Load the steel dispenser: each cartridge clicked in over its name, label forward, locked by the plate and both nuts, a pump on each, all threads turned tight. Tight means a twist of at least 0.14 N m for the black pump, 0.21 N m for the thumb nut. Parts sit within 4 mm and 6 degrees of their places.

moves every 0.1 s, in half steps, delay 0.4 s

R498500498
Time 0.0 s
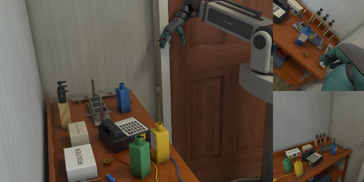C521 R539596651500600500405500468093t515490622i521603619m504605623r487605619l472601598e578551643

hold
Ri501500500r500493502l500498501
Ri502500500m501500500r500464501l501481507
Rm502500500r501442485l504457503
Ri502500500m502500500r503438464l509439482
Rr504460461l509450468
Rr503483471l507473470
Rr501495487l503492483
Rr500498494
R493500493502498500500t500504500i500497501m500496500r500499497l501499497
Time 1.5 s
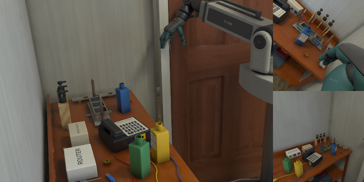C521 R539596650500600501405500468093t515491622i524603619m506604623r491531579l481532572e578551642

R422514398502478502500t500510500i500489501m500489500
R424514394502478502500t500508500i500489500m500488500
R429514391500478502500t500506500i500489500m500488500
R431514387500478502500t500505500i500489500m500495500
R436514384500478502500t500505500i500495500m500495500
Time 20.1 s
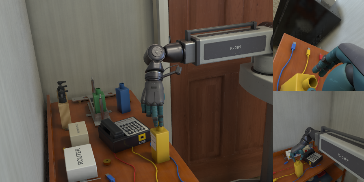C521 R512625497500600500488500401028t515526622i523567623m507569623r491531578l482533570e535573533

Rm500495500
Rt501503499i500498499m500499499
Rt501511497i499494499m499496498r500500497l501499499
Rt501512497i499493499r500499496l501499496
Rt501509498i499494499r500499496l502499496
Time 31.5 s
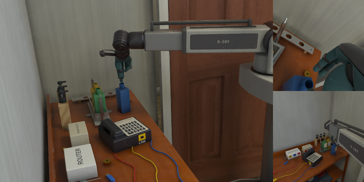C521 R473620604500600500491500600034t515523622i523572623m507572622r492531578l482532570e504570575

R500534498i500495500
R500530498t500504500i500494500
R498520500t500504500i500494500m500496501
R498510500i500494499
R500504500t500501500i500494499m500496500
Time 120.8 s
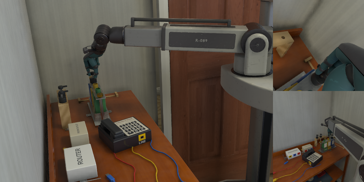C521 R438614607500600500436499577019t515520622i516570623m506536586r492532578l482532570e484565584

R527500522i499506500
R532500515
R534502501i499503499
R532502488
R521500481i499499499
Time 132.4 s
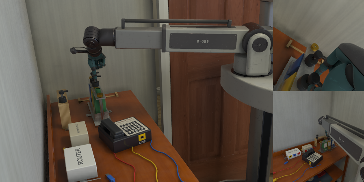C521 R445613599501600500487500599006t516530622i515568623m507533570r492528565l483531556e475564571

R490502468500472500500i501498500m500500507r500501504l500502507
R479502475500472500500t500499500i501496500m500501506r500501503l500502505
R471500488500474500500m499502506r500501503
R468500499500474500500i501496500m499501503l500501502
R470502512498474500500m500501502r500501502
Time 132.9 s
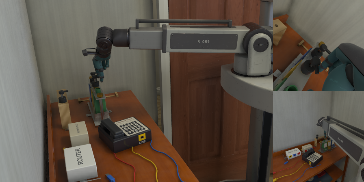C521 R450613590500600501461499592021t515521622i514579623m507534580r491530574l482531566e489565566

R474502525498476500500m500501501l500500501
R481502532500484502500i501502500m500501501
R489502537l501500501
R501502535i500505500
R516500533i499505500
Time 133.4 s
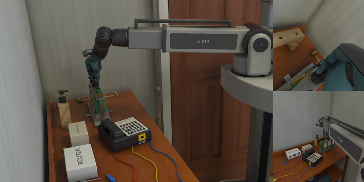C521 R443614590500600500439500580019t515520622i515572623m506535586r492531577l482532569e488565568

R525500524i499505500
R532502517i498504500
R534502503i498503500
R534500491
R527500478
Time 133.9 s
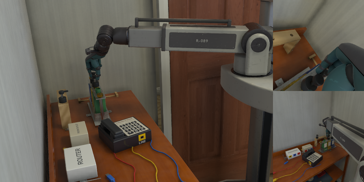C521 R443614599499600500436499576020t515520622i516574623m506536587r492532578l482532570e489565577

R518502470i499498500
R507502465i500496500
R495500463i500495500
R482500467i501493500
R469502473i501494500
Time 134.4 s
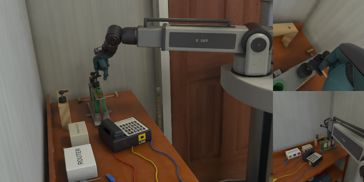C521 R452614597499600500436499577023t515520622i514580623m506536587r492532578l482532570e497565576

R462502484i501496500
R462502499i501498500
R466502511
R471500522i501502500
R479500531i500503500
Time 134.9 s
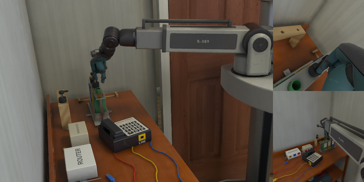C521 R448614589499600500436499577020t515520622i514573623m506536586r492532578l482532570e495565569

R491502535i500505500
R505502535
R518500533i500506501
R527500522i499505501
R533502513i499505500
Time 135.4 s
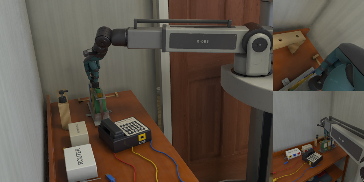C521 R441614594499600500436499577018t515520622i516570622m506536587r492532578l482532570e487565573

R534502501
R532500488
R523500481i499499499
R511500479i499497499
R505500480i499492499
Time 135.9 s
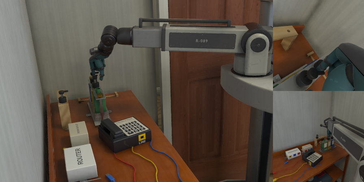C521 R447615600499600500436499577022t515520622i516578623m506536587r492532578l482532570e493566578

R505500480i500487500
R505500482i501484500
R505498482i502480501
Ri503476500
Ri503473500
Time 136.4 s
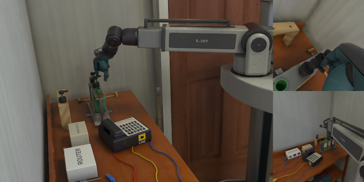C521 R452615596499600500436499577027t515520622i513588622m506536587r492532578l482532570e498566575

Ri504469500
Ri505467499
Ri505465498
Ri505465497
Ri505463496
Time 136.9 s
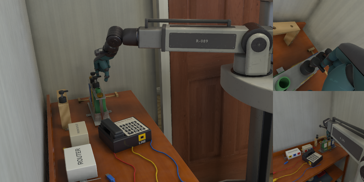C521 R452615595499600500436499577028t515520622i512589622m506536586r492532578l482532570e499566574

Ri505462495
R499502490i505461494
R495502507i506459493
R491498519i506460492
R494486511
R498474498t500497500i500487498
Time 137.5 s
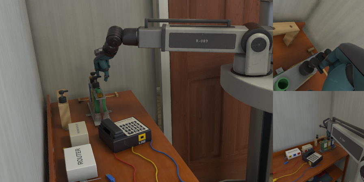C521 R452615595499600501436499577025t515520622i514585623m506536586r492532578l482532570e498566574

R497460490t500500499i498501500
R486456484t500503500i498509501
R457472474t500504499i498508501
R433488462500502500500t501508499i500497500m500499498r500499497l500500498
R412502449t500501500i499503500m500500501r499500500l500500501
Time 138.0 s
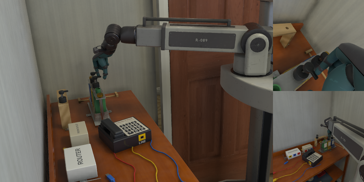C521 R450612599499600500436499577015t515520622i517563622m506536586r492532578l482532570e497564577

R403512442500502500500i500504500m500500501l500500501
R400518439500504500500t499498501i499505500m500501501r500500501
R405522442
R413524447
R427522457500502502500
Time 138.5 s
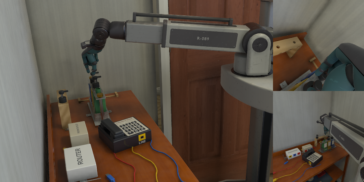C521 R438606590499600500436499577011t516525621i516567623m506536586r492531577l482532569e483558570

R448516468
R470510482
R487504492
hold
hold
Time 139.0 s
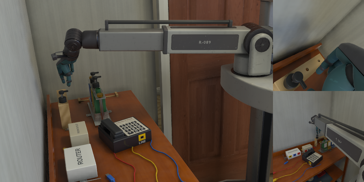C521 R413612575500600501439499579016t515523622i515572623m506537587r492531578l482532570e458563557

hold
hold
R498512500t500503500i500501500
R498526502t500506500i500498500
R500532502t500506500
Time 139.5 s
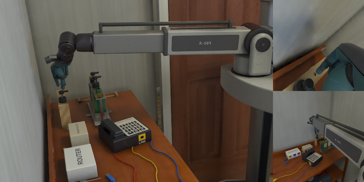C521 R409613572499600500439499579016t515523622i515572623m506537587r492531578l482532570e454564555

R500528500t500505500
R500518500t500505500i500498500
Rt500504500i500498500
Rt500504500i500498500
Rt500505500i500498500
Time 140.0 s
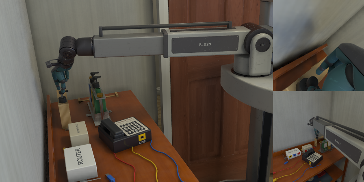C521 R409619573499600500439499579010t515528622i515570623m506537587r492531578l482532570e454568555

Rt500500499i500497500
Rt500503499i500498500
Rt501508497i501492499m500499497r500499497l501500498
Rt502515494i502487497m500498496r500499496l502499496
R500498500i502486497m500498496r500499496
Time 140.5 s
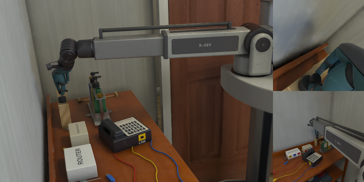C521 R409620573499600500439499579005t515533623i515569623m506537587r492531578l482532570e454570555

R500486500t501515495i502485497m500498496r500499496l502499496
R498470500m500498496r500499496l501499496
R498446500m500499496r500499496l501499496
R500428500m500499496r500499496l501499496
R500418500m500499496r500499496l501500496
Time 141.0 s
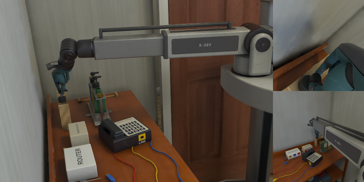C521 R409620573499600500439499579002t516535621i515567623m506535583r492530575l483531567e454570555

R500418500m500499496r500499496
R500420500m500499496r500499496
R504424501m501499496r500499496l500501498
R525432506m501499496r500500496
R551440513
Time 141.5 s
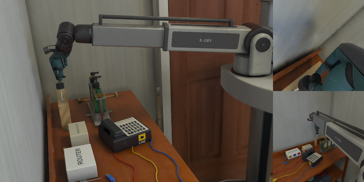C521 R409604573499600500439499579001t515535622i515567623m506533578r492529570l484530561e454556555

R580448520500498500500m500500497r500500497l500500499
R604456525502496500500
R613470528
R609484528500498500500
R592504523500498500500
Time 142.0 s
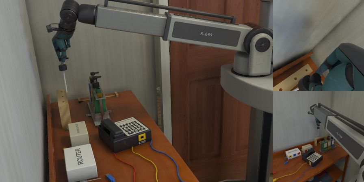C521 R417582575499600500438499579000t515535622i515567623m507532572r492528566l483531557e460539556

R566520518502498498500
R535528509
R510528503
R500518500
R498506500
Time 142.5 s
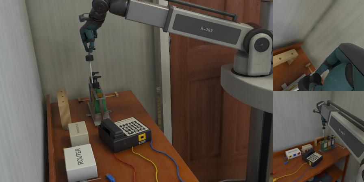C521 R443577581497600501436498577000t515535622i515567623m507532570r492528564l483531556e489535563

hold
hold
R498516500
R500534500
R500556500
R498576500
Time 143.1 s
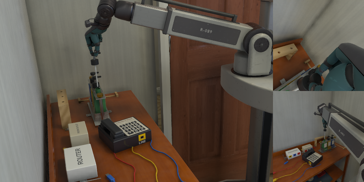C521 R448582583498600502436497577000t515535622i515567623m507532570r492528564l483531556e494539563

R498584500
R498582500500500502500
R498566500
R498542500
R500520500
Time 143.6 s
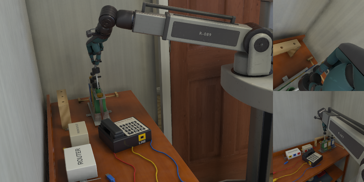C521 R448594583498600502436498577000t515535622i515567623m507532570r492528564l483531556e494549563

R500506500
hold
hold
R498502500
R498506500
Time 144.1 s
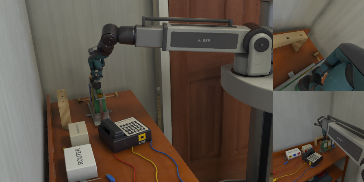C521 R448609583498600502436497577000t515535622i515567623m507532570r492528564l483531556e495562563

R498510500
R498510500
R498510500
R498510500
R500510500
R500512500
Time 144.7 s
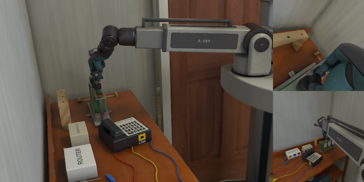C521 R448611583498600502436497577000t515535622i515567623m507532570r492528564l483531556e495563563

R498512500
R498500500
hold
hold
hold
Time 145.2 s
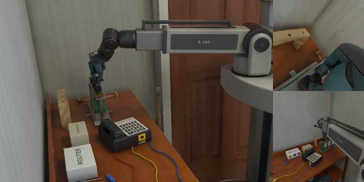C521 R448614583497600502436497577000t515535622i515567623m507532570r492528564l483531556e495565563

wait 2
R498500500500534500500
R498500500500570498500t501510497i502489498r500501499
R498502500500582498500t501503499i501496499r500500499
R498500500502576500500t501500500i500501500r500499500
R498500500502548498500t500499500r500499500
R502500498500514498500i499501500
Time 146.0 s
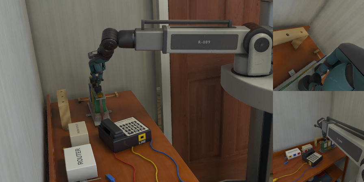C521 R448613583498600502444497583000t515535622i515567623m507532570r492528564l483531556e493565562

R515500496496490497500t501499500
R528500490494476499500t501497500i500503500
R531500480496472499500t500491500i500506500m500500503r500500503l500500503
R526500473498472500500t500488500i500509500m500501507r499502507l500500508
R514500470500472500500i500506500m499500509l500500506
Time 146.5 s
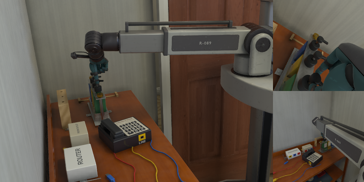C521 R448614582499600503493497600003t515533622i515569623m507532570r493527565l483531556e480565556

R503500468500474500500i500502500m499503510r499501505l499501509
R490502468500474500500i500497500m499503509r500501503
R479502475500474500500i500496500m500501505r500501503
R472502486500472500500i501496500m500501503r500501503
R466502499500472500500m500501503r500501503l501501502
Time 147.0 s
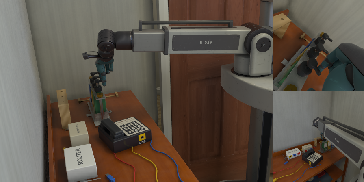C521 R455613577499600500468500595019t515522622i515580623m507533576r492529571l483531562e493565554

R468502514498474500500i502499500m500501502l501501502
R474500525498476500500m500501502r500501502l500501502
R483500534500484500500m500501501l500501502
R491502535i500504501
R501502535i499505501
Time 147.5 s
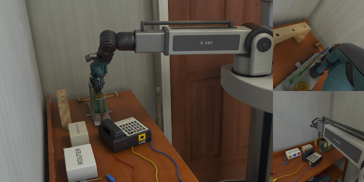C521 R451614572500600501447499585020t515520622i514575623m507535584r492530576l482531568e493565553

R514502532i499505500
R525500526i499504500
R532500517i499504500
R534502503i498503499
R534502491
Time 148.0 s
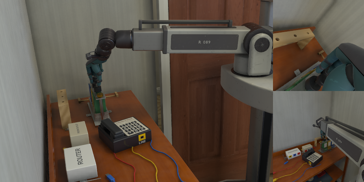C521 R446614580500600500436500576020t515520622i516575623m506536587r492531578l482533570e492565562

R527500478i499499499
R519500468
R507502465i500496499
R495502465i500495500
R480500467i501494500
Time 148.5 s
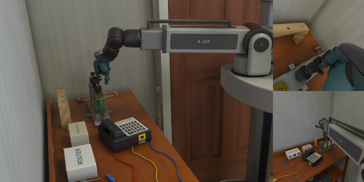C521 R454614583500600500436500577023t515520622i515580623m506536587r492531578l482533570e501565564

R471500474i501494500
R464502485
R460502498
R464502513i501500501
R470502524i501502501
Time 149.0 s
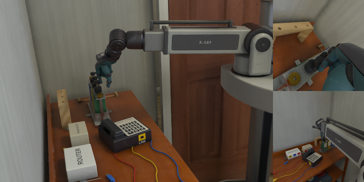C521 R456614574500600500436500577022t515520622i514578622m507536587r492531578l482533570e502565557

R481500532i501503501
R493500535i500505501
R505502535i500506500
R516502531i499506500
R527500524
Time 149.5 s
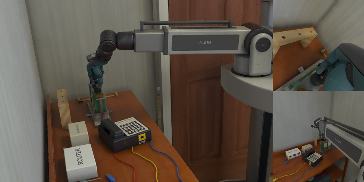C521 R447615575500600500436500577019t515520622i515572623m507536587r492531578l482533570e493565558

R533500513
R535502499i499502499
R532502488i499500499
R521500483
R511500479i499497499
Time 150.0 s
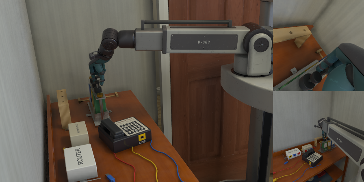C521 R450615583500600500436500577022t515520622i516578623m507536587r492531578l482533570e495566565

R505500480i499494500
R505500482i500489500
R505500482i501485501
R502498484i502482501
Ri503479501
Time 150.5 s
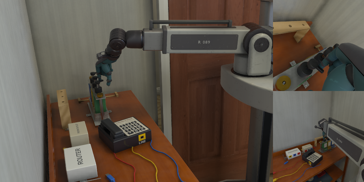C521 R457615581500600500436500577026t515520622i514586622m507536587r492531578l482533570e503566562

R501500490i504475500
Ri504473500
Ri504471499
Ri504470499
Ri504470498
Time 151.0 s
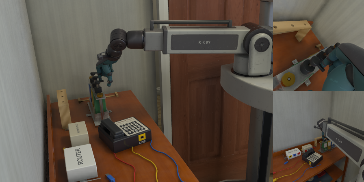C521 R457615578500600500436500577028t515520622i513590621m507536587r492531578l482533570e503566560

Ri504469497
R499500494i505468497
R495500509i505466496
R491498523i504467496
R494488515i503471495
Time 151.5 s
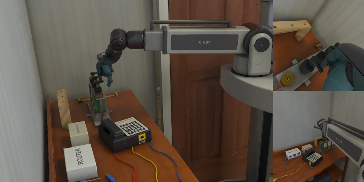C521 R457615579500600500436500577026t515520622i514585622m507536587r492531578l482533570e503566560

R500472502i502478495
R505450495i502484496
R509436493i501490497
R519436495i497516503
R529446494i497521504
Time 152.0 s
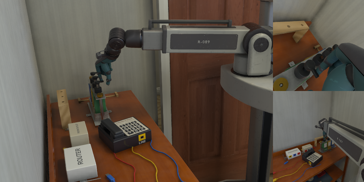C521 R456614583500600500436500577017t515520622i517567623m507536587r492531578l482533570e502565564

R529464496i497519503
R521482497i499510501
R508494499
R500498500
hold
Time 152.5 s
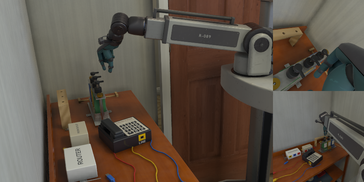C521 R461599581500600500436500577016t515520622i516565622m507536587r492531578l482533570e506553563

hold
hold
hold
hold
hold
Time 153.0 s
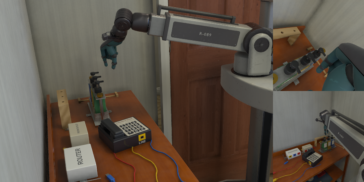C521 R464596581500600500436500577021t515520622i515575623m506536587r492531578l482533570e509551563

hold
hold
hold
hold
hold
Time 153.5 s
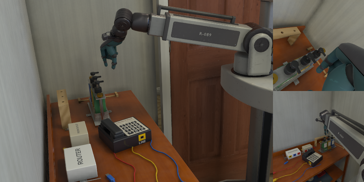C521 R464596581500600500436500577021t515520622i515575623m506536587r492531578l482533570e509551563

done
